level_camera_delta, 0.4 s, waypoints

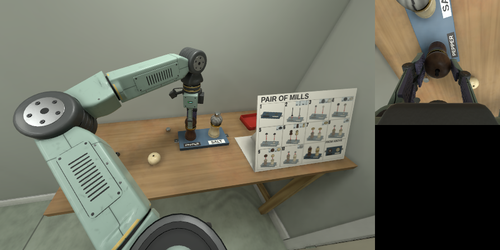R 16 354 431, 0 100 1, -13 1 -99, 50. Base. Head -9 41. Camera 1340, 0 66 75, 100 0 0

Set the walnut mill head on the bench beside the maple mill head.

R500439500500500500490 B500500500 E500500
